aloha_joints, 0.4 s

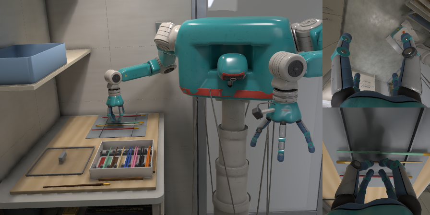R joints -57 23 45 118 -125 85 77, -29 -579 840, 1 0 -100, 41 91 0, 20, tips 0 -17 123, 17 0 123, 0 17 123, -17 0 123. L joints 74 47 -66 89 -95 90 -34, 503 204 1011, 0 0 -100, 0 -100 0, 126, tips 0 73 123, 73 0 123, 0 -73 123, -73 0 123. Torso joints 520. Base. Camera 1394 208 1387, -89 -34 -29, -35 94 -4
[1.289, 0.826, -1.158, 1.557, -1.657, 1.578, -0.599, 1.00, 0.000, 0.073, 0.123, 0.073, 0.000, 0.123, 0.000, -0.073, 0.123, -0.073, 0.000, 0.123, -1.003, 0.407, 0.777, 2.068, -2.178, 1.492, 1.344, 0.16, 0.000, -0.017, 0.123, 0.017, 0.000, 0.123, 0.000, 0.017, 0.123, -0.017, 0.000, 0.123, 0.520, 0.000, 0.000, 0.000]

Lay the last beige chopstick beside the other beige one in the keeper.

[1.290, 0.827, -1.157, 1.558, -1.656, 1.579, -0.599, 1.00, 0.000, 0.073, 0.123, 0.073, 0.000, 0.123, 0.000, -0.073, 0.123, -0.073, 0.000, 0.123, -0.950, 0.354, 0.781, 2.035, -2.238, 1.506, 1.307, 0.15, 0.000, -0.014, 0.123, 0.014, 0.000, 0.123, 0.000, 0.015, 0.123, -0.015, 0.000, 0.123, 0.520, 0.000, 0.000, 0.000]
